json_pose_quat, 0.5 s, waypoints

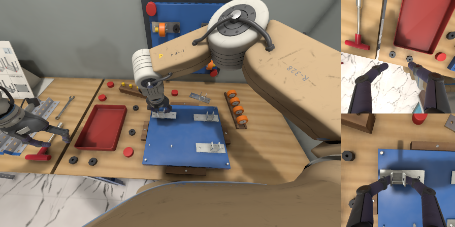R 452 -60 70, 25 -11 -96, -30 -95 3, 23, tips 0 -20 144, 0 20 146. L 347 321 154, 0 0 -100, 0 -100 0, 45, tips 0 31 146, 0 -30 146. Base. Camera 92 -16 554, 56 -14 -81, -25 -97 0
{"right": {"position": [0.452, -0.060, 0.070], "rotation": [0.037, 0.979, -0.151, 0.135], "gripper": 0.023, "thumb": [0.000, -0.020, 0.144], "index": [0.000, 0.020, 0.146]}, "left": {"position": [0.347, 0.321, 0.154], "rotation": [0.000, -1.000, 0.000, 0.001], "gripper": 0.045, "thumb": [0.000, 0.031, 0.146], "index": [0.000, -0.030, 0.146]}, "base": [0.000, 0.000, 0.000]}

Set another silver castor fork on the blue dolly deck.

{"right": {"position": [0.452, -0.060, 0.060], "rotation": [0.038, 0.979, -0.151, 0.135], "gripper": 0.008, "thumb": [0.000, 0.019, 0.120], "index": [0.000, -0.035, 0.099]}, "left": {"thumb": [0.000, 0.032, 0.146]}}
